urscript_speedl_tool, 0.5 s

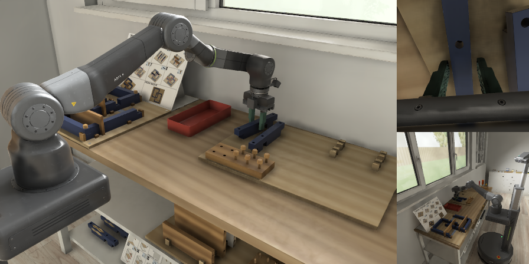R 218 566 1204, 0 100 1, 66 1 -75, 38. Base. Camera 609, 0 44 90, 100 0 0

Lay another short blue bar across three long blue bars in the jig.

speedl(in_tool([-0.003, -0.008, -0.028, -0.01, 0.01, -0.03]), a=5)
rq_move(254)
set_base([0.000, 0.000, 0.000])
